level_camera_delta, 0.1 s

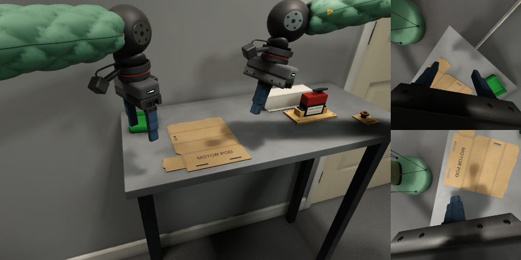R 149 289 543, -25 96 -14, -67 -7 74, 0. L -126 292 468, 0 100 0, -67 0 74, 75. Camera 404, -1 54 84, 100 2 0

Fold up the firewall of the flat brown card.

R474530483495520502500 L527533497500520500500
